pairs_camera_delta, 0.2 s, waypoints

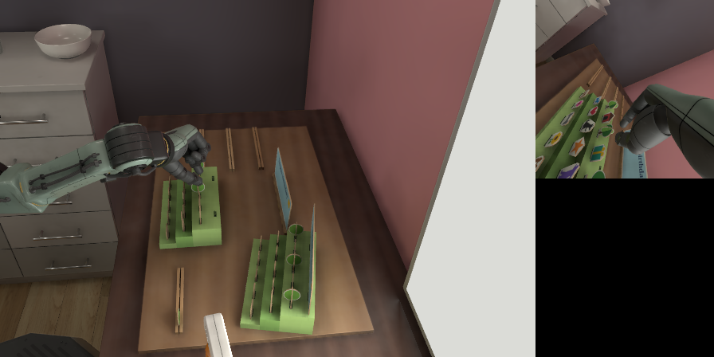R -155 -11 1064, 42 57 70, 0 -78 63, 3, tips 19 40 148, 22 72 150, 8 53 89, -13 48 80. Base. Camera 797, 3 -78 -63

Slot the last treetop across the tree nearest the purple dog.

position x=-2 y=+36 z=-47 rotation rx=-0.1 ry=+11.8 rz=+9.9 grip=-1 thumb thumb_x=+0 thumb_y=+0 thumb_z=+0 index index_x=+0 index_y=+0 index_z=+0 middle middle_x=+0 middle_y=+0 middle_z=+0 ring ring_x=+0 ring_y=+0 ring_z=+0 | base forward=+0 left=+0 turn_left=+0.0
